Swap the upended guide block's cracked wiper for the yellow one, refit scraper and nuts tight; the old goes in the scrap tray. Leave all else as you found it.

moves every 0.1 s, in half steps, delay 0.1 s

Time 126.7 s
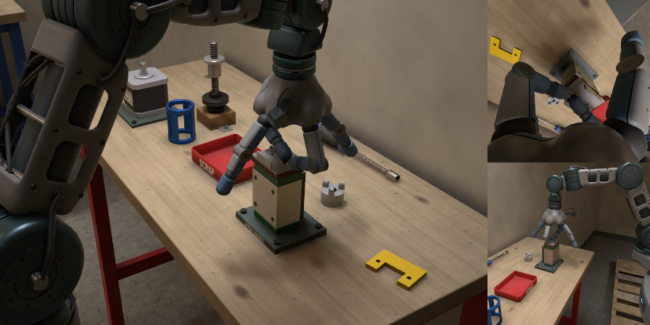C530 R518615445500600501461499592010t500486627i613500646m500514627r385500646e469537394

R501500498500618500500i506500495
R499500502500616500500t500505500i505500496m500495500r496500496
R499500502500606500500
R501500498500590500500t500505500m500495500
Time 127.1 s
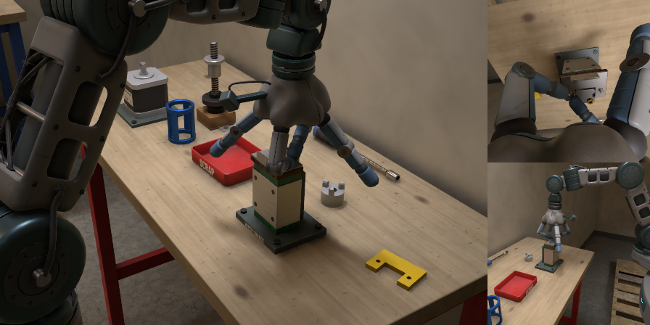C530 R518615445500600500547500588009t500486628i622500640m500514627r378500640e468536395

R500500500500550500500t500499500
R500502500500506500500t500501498i499500501m500498497r501500500
R500502500500452500500t500502498i497500503m500497497r503500502
R500500500499410502500t500503498i496500504r505500504
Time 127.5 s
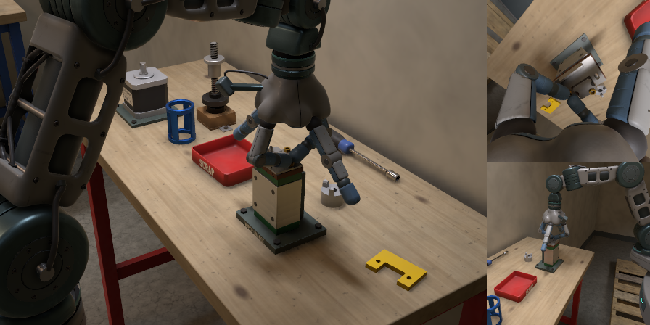C530 R518615445501600500574500567002t500489627i624500639m500510627r377500639e468536395

R500500500499388502500i496500504r505500504
R500500500500384500500t500503498i496500504m500496497r504500504
R500500500501382498500i496500504m500495496r505500504e502510492
R500500500500382500500t500504497i496500503r506500505
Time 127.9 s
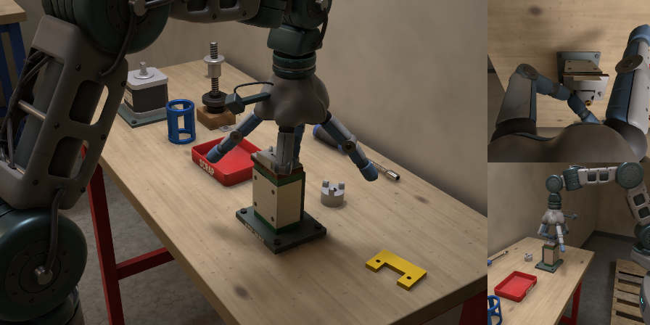C530 R518615445500600500501500600002t500490627i619500643m500511627r382500643e468537394

R500500500500382500500i496500503m500494495r507500505
R500500500500384500500i496500503m500494494r507500505
R500500500500384500500t500504496i494500504m500493494r507500505
R500500500500394500500t500503497m500495495r505500503
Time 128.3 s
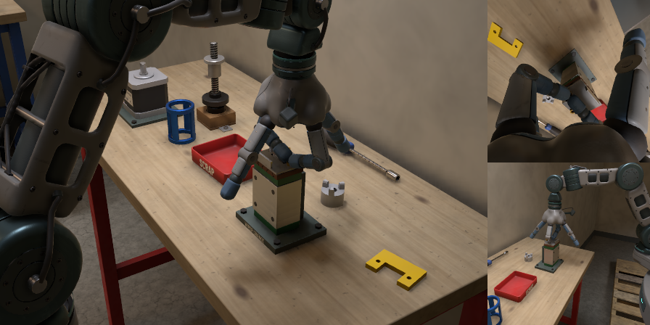C530 R518615445500600500431500572002t500490628i615500646m500511628r388500648e469538394

R500500500500442500500t500501499i501500500m500498498r499500499
R500500500500500500500t500499500i504500497m500501500r496500497
R500500500500560500500t500496500i504500497m500504500r495500497
R500500500501600498500
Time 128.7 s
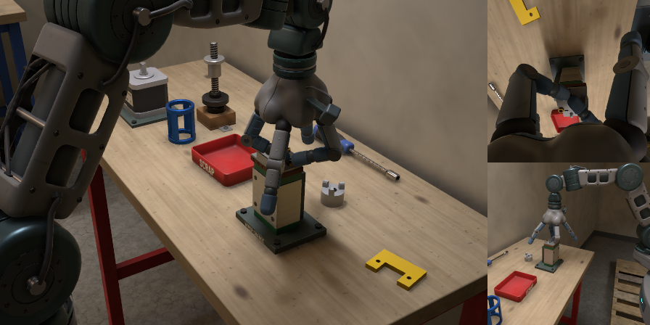C530 R518615445499600500407499536002t500490627i613500647m500511627r390500649e469538394

R500500500500616500500i503500498r496500497e499500497
R500500500500618500500i506500495r493500495
R501500498500618500500i507500494r491500493
R499500502500618500500i506500495r492500493
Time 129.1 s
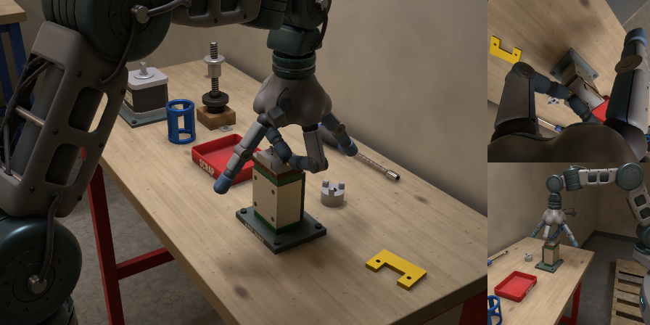C530 R518615445500600500472500596010t500486627i618500643m500514627r384500645e468537394

R499500502500618500500
R500500500500616500500t500505500i503500497m500495500r496500497
R500500500500606500500
R500500500500590500500t500505500m500495500
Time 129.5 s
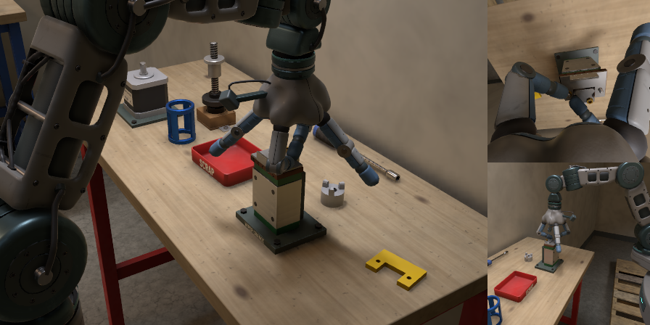C530 R518615445500600500547500588009t500487628i623500639m500514628r377500639e468536395

R501500498502552501500t500500499m500495500
R500502500502518501500t500502498m500498498
Ri497500502m500497496r503500502
Rt500503498i496500504r504500504
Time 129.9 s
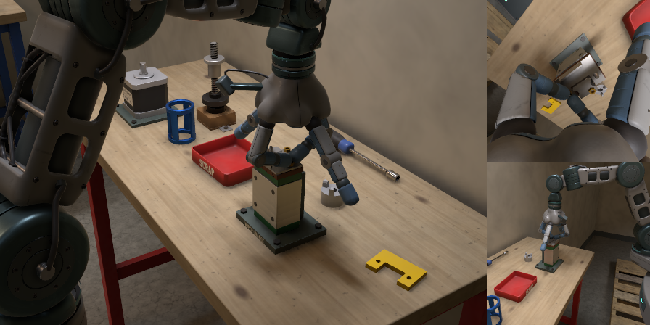C530 R518615445500600501580499560002t500489628i624500638m500510628r376500638e468536395

R500502500500490500500i494500505r506500505
R500500500500450500500i493500505m500496496r507500505
R502500501498406499500t500503498i493500505m500495496r507500505e506510495
R502500501498386499500t500503497i493500505r507500505
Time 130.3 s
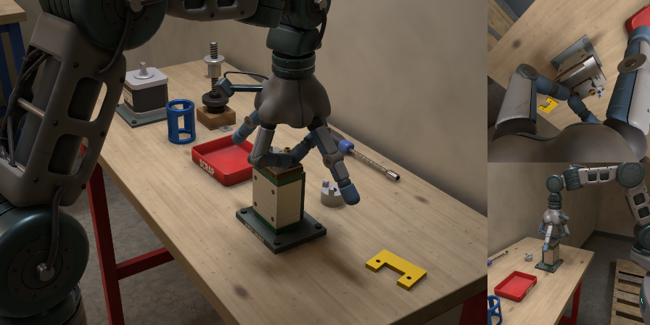C530 R518615445500600500569500572002t500490627i618500643m500511627r382500643e468536395

R500500500500382500500t500504497i493500505m500494495r507500505
R500502500500382500500i493500504r507500504
R500502500500382500500t500504496i493500505m500493494r507500505
R500500500500384500500t500505496i493500504r507500504
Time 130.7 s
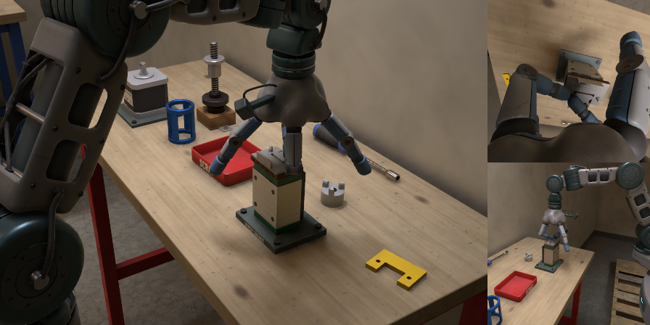C530 R518615445500600500490500599002t500490627i610500649m500511627r390500649e468537394

R500500500500384500500i494500504m500492493r506500504
R500500500500384500500i493500504r507500504
R500502500498394499500t500504497i496500502m500494495r504500502
R500502500500442500500t500501499i501500499m500498498r499500499e503506499
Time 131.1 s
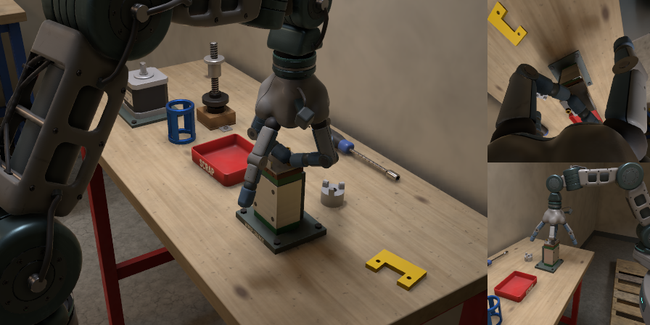C530 R518615445500600500417499556002t500490627i603500653m500511627r397500653e469538394

R500502500500500500500t500499500i504500498m500501500r496500498
R500502500500558500500t500496500m500504500
R500500500500600500500
R500500500500616500500
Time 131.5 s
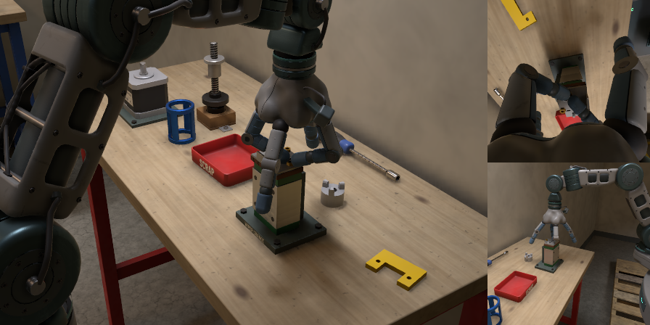C530 R518615445500600500419500558006t500488627i605500652m500512627r395500652e469538394

R500500500500618500500i509500494r491500494e499500502
R500500500500618500500t500499500i513500491r487500491
R500500500500618500500i514500490r486500490
R500500500500618500500i511500492r489500491
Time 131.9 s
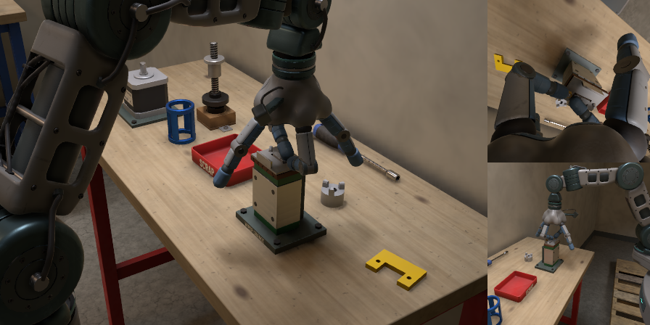C530 R518615445500600500483500598010t500486627i611500648m500514627r389500648e468537394

R500500500500616500500t500505500i509500493m500495500r491500493
R500500500500606500500
R499500502500588500500t500505500m500495500
R500500500500550500500t500501500m500499500
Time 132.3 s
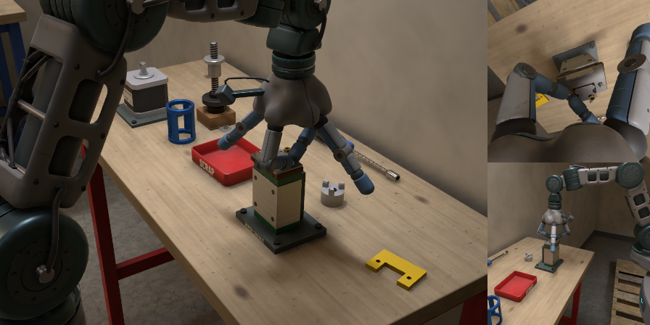C530 R518615445500600500563500578004t500489628i623500639m500512628r377500639e468536395

R500500500500506500500t500501498i499500500m500498497r501500501
R500502500500452500500i497500503r503500503e506508494
R500502500500410500500t500502498i495500504m500496497r505500504
R501500498500390500500i493500505r505500504
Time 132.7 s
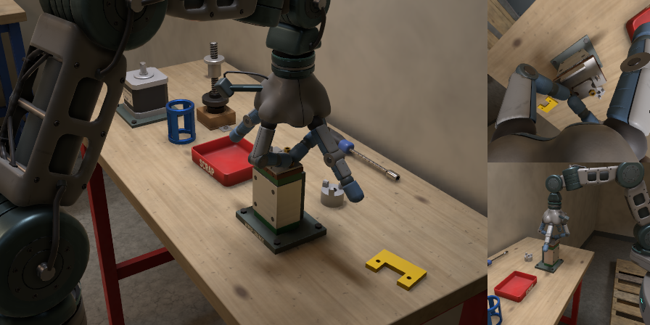C530 R518615445500600500568500573002t500489627i623500639m500511627r377500639e468536395

R500500500499384502500t500503498i493500505r505500504
R500500500499382502500i493500505m500495497r507500505
R500500500500382500500t500504497m500495496r507500505
R500500500500382500500i495500503m500494495r507500505
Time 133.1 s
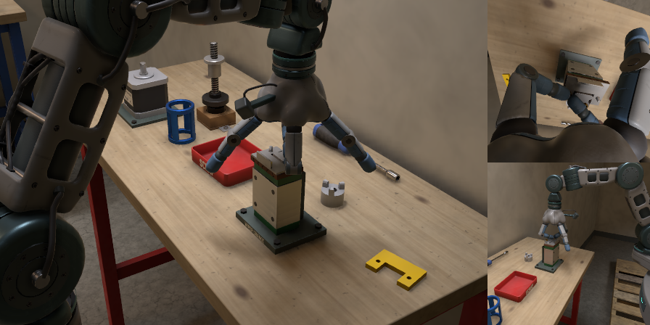C530 R518615445500600500479500598002t500489627i615500645m500510627r384500645e469537394

R500500500500382500500i495500504r507500505
R500500500500384500500t500505496i495500504m500493494r507500505
R500500500500394500500t500504497i497500502m500495496r505500503e502510494
Rt500501499i501500499m500498499r499500499
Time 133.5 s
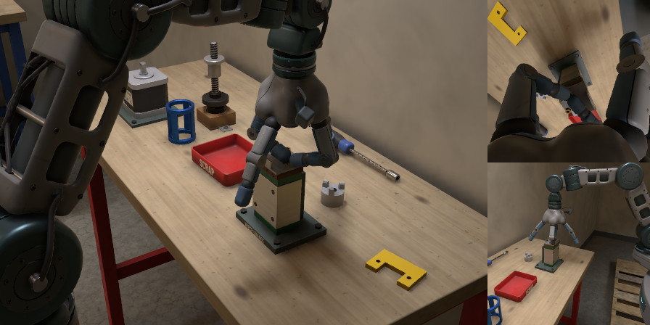C530 R518615445500600500417500555002t500490627i610500649m500510627r391500650e469538394

R500502500501502498500t500499500i503500497m500501500r495500497
R500502500500558500500t500496500m500504500
R500500500500598500500r497500498
R502500501500616500500i502500499r499500499
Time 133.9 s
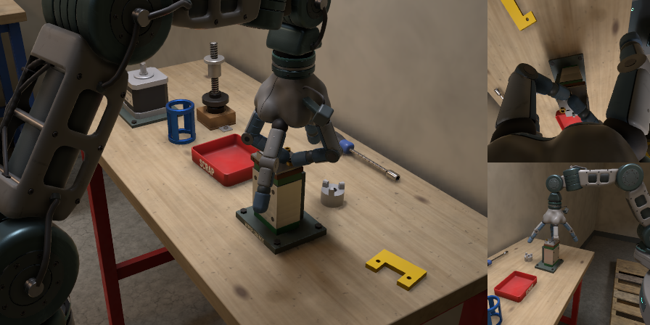C530 R518615445500600500419500558006t500487627i611500647m500512627r388500648e469538394

R500500500500618500500i505500497r494500495
R500500500500618500500i506500496r491500493
R500500500500618500500i507500495r490500492
R500500500500618500500i507500495r493500494
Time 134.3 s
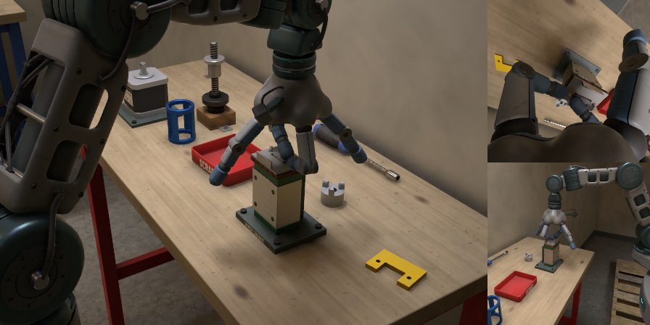C530 R518615445500600500482500598010t500486628i615500645m500514628r384500645e468537394

R500500500500616500500t500505500i507500494m500495500r495500496e500500500
R500500500500606500500
R500500500500590500500t500505500m500495500
R500500500500554500500t500500499i501500499m500499499
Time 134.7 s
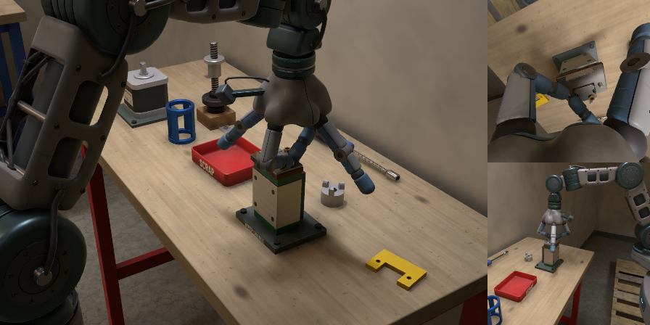C530 R518615445500600500563500578004t500489628i623500639m500512628r376500638e468537395

Rt500501498i498500502m500498497r502500502
Ri497500503r504500503
Rt500503499i496500504m500497498r505500504
R500500500500492500500t500503499i494500505m500496498r505500504
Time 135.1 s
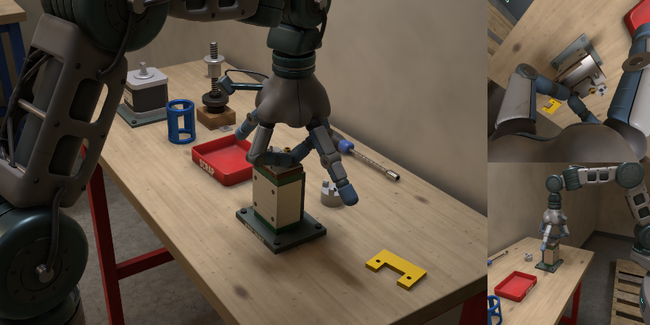C530 R518615445500600500579500561002t500489627i622500639m500511627r377500639e468536395

R500500500500452500500i493500505m500496497r507500505
R500500500500406500500t500503497i493500505m500495496r507500505
R500500500500386500500i493500505m500494495r507500505
R500500500500382500500t500504497i494500504r506500504
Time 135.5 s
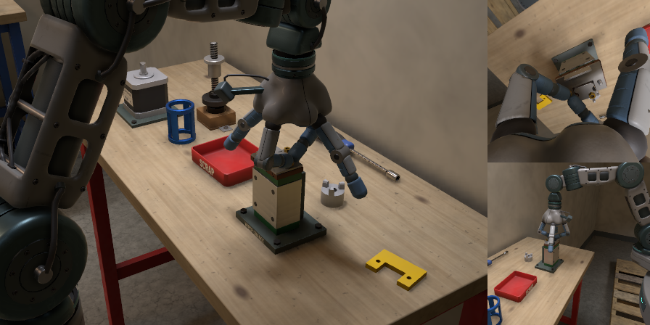C530 R518615445500600500553500585002t500490628i615500645m500511628r385500645e468536395

R500500500500382500500i494500504r505500504
R500500500500382500500t500504496i493500504m500493494r506500504e504510495
R500500500500382500500i494500504r506500504
R500500500500384500500t500505496i494500504m500492493r507500504
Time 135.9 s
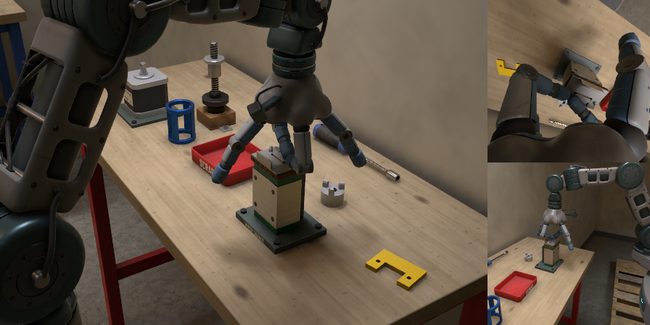C530 R518615445500600500458500591002t500490627i607500650m500511628r392500650e469538394

R500500500500384500500i494500503r508500504
R500500500500394500500t500504497m500494495r504500502
R500500500500442500500t500501499i501500500m500498498r499500499
R500502500500500500500t500499500i504500498m500501500r495500498
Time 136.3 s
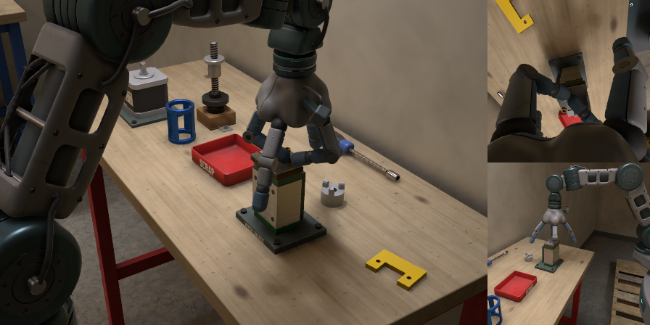C530 R518615445500600500408499539002t500490628i601500654m500511628r399500654e469538394

R500502500501560498500t500496500m500503500
R500500500500600500500m500504500
R500500500500616500500e500500500
R500500500500618500500i508500495r493500495
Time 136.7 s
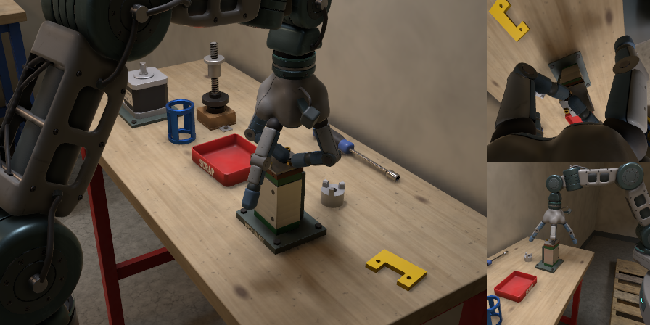C530 R518615445500600500426500567007t500487628i605500652m500513628r394500652e469538394

R500500500500618500500t500499500i513500491r490500493
R500500500500618500500i515500490r489500492
R500500500500618500500i511500491r489500491
R500500500500616500500t500505500i508500493m500495500r490500492
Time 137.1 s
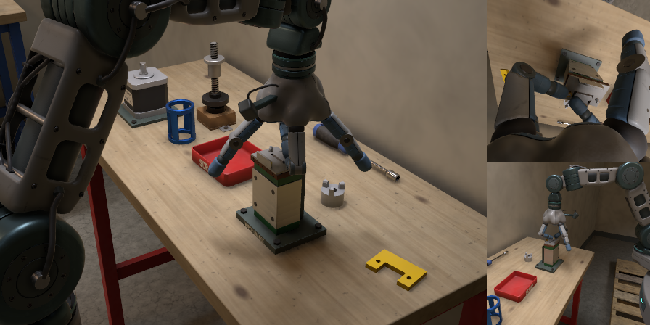C530 R518615445500600500505500600010t500486628i616500645m500515628r385500646e468537394

R500498500500606500500
R500500500500588500500t500505500m500495500
R500500500502550501500t500500499m500495500
R499502502500506500500t500501499m500499499
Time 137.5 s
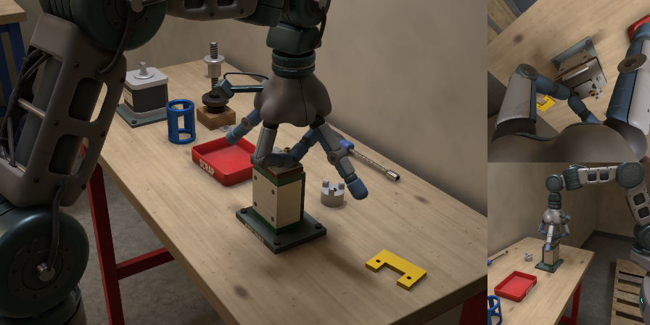C530 R518615445500600500574500567002t500490628i623500639m500511628r376500638e468536395

R500502500500452500500t500502498i499500501m500497497r502500502e504506495
R498502499500410500500t500503498i497500503r504500504
R500500500500388500500t500503498i496500504m500497497r505500504
R500500500500382500500i495500504m500496496r505500504
